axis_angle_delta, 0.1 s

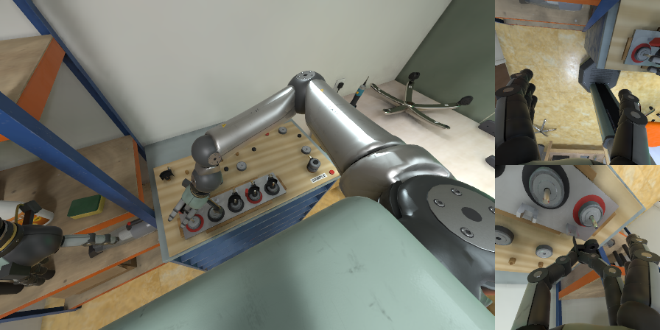R 424 47 977, 26 34 -90, -61 78 12, 0, tips 0 -8 143, 23 79 145, 0 5 146, -23 84 143. L 347 314 1105, 0 0 -100, 0 -100 0, 126, tips 0 76 145, 23 -74 147, 0 -74 147, -23 -74 147. Base. Camera 120 -30 1552, 52 -25 -81, -43 -90 0

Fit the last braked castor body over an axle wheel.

right position: -2.0 0.2 -0.1; rotation: 0.90 -0.43 0.07 0.5; thumb: 0.0 2.2 -1.3; index: 0.0 0.0 0.0; middle: 0.0 -3.6 -2.6; ring: 0.0 -0.4 0.2
left position: 0.0 0.0 0.0
